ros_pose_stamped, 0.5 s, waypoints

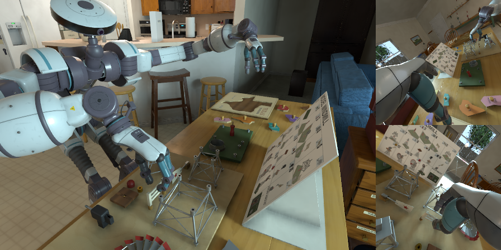R 735 -215 84, 7 2 -100, 99 15 8, 24, tips 22 36 153, 34 79 155, 9 81 154. L 685 528 256, 20 -21 -96, -68 67 -29, 119, tips 21 14 152, 30 -130 154, 6 -130 154. Camera 1108 -537 491, -56 71 -44, 79 61 -2
right_pose: {position: {x: 0.7352, y: -0.2145, z: 0.0838}, orientation: {x: 0.651, y: 0.758, z: 0.030, w: 0.023}}
right_gripper: {position: 0.0239}
right_thumb: {thumb_x: 0.0217, thumb_y: 0.0357, thumb_z: 0.1531}
right_index: {index_x: 0.0339, index_y: 0.0795, index_z: 0.1547}
right_middle: {middle_x: 0.0091, middle_y: 0.0806, middle_z: 0.1542}
left_pose: {position: {x: 0.6854, y: 0.5279, z: 0.2564}, orientation: {x: -0.382, y: 0.912, z: -0.136, w: 0.054}}
left_gripper: {position: 0.1190}
left_thumb: {thumb_x: 0.0215, thumb_y: 0.0136, thumb_z: 0.1519}
left_index: {index_x: 0.0299, index_y: -0.1296, index_z: 0.1536}
left_middle: {middle_x: 0.0058, middle_y: -0.1301, middle_z: 0.1545}

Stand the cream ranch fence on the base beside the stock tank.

right_pose: {position: {x: 0.7354, y: -0.2146, z: 0.0606}, orientation: {x: 0.651, y: 0.759, z: 0.030, w: 0.023}}
right_gripper: {position: 0.0179}
right_thumb: {thumb_x: 0.0213, thumb_y: 0.0401, thumb_z: 0.1526}
right_index: {index_x: 0.0333, index_y: 0.0754, index_z: 0.1542}
right_middle: {middle_x: 0.0091, middle_y: 0.0764, middle_z: 0.1537}
left_pose: {position: {x: 0.6855, y: 0.5270, z: 0.2563}, orientation: {x: -0.385, y: 0.912, z: -0.133, w: 0.054}}
